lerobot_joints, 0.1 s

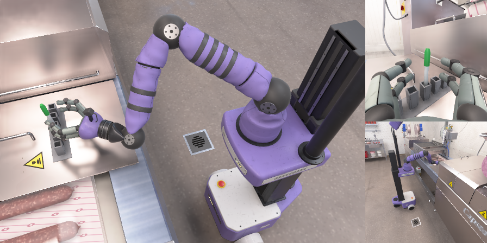R joints 40 61 47 113 16 -89 44, 710 -178 1018, 82 -57 3, -57 -82 7, 59, tips 18 -37 147, 18 38 147, -18 37 147, -18 -37 147. Torso joints 538. Camera 578 511 1838, -23 -54 -81, -94 34 5
{"j1.pos": 40.5, "j2.pos": 60.9, "j3.pos": 47.2, "j4.pos": 112.7, "j5.pos": 15.6, "j6.pos": -89.4, "j7.pos": 43.7, "grip.pos": 47, "thumb_x.pos": 18.3, "thumb_y.pos": -37.2, "thumb_z.pos": 146.8, "index_x.pos": 18.4, "index_y.pos": 38.1, "index_z.pos": 147.0, "middle_x.pos": -18.4, "middle_y.pos": 37.3, "middle_z.pos": 146.6, "ring_x.pos": -18.4, "ring_y.pos": -37.3, "ring_z.pos": 146.9, "t1.pos": 538.1}

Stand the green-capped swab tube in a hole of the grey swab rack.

{"j1.pos": 40.6, "j2.pos": 59.0, "j3.pos": 48.3, "j4.pos": 117.2, "j5.pos": 17.2, "j6.pos": -92.6, "j7.pos": 44.2, "grip.pos": 48, "thumb_x.pos": 18.3, "thumb_y.pos": -37.8, "thumb_z.pos": 146.8, "index_x.pos": 18.4, "index_y.pos": 37.9, "index_z.pos": 147.0, "middle_x.pos": -18.4, "middle_y.pos": 38.4, "middle_z.pos": 146.6, "ring_x.pos": -18.4, "ring_y.pos": -38.6, "ring_z.pos": 146.7, "t1.pos": 538.1}
